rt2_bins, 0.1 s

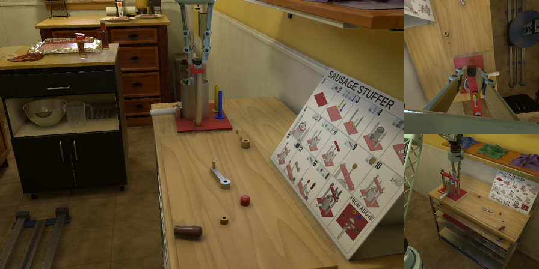R 830 221 1124, 0 0 -100, -96 30 0, 29. Base. Camera 656 -946 1378, 14 90 -41, 99 -16 -1

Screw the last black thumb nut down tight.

0 128 128 128 128 128 96 255 128 128 128
